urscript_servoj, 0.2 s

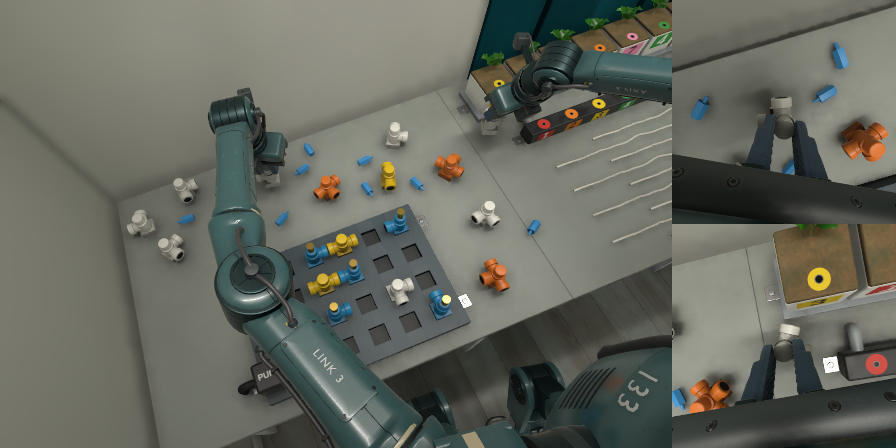R joints 97 18 -116 64 -88 54 40, 654 -117 82, 38 7 -92, 16 -99 -1, 20. L joints 88 33 -99 38 -79 70 -18, 658 365 76, 19 -8 -98, -37 -93 1, 20. Torso joints 378. Base. Camera 147 300 798, 44 -5 -90, -24 -97 -6
servoj([1.6924, 0.3172, -2.0198, 1.1211, -1.5307, 0.9371, 0.6930]) # right
rq_move(209) # right
servoj([1.5307, 0.5829, -1.7347, 0.6602, -1.3715, 1.2295, -0.3200]) # left
rq_move(209) # left
set_torso([0.378])
set_base([0.000, 0.000, 0.0000])

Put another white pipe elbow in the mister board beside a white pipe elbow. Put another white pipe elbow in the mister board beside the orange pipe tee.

servoj([1.7452, 0.3581, -1.9856, 1.2267, -1.5077, 0.9622, 0.5951]) # right
rq_move(215) # right
servoj([1.6018, 0.6793, -1.7638, 0.8588, -1.4141, 1.2444, -0.0874]) # left
rq_move(214) # left
set_base([0.000, 0.000, 0.0001])
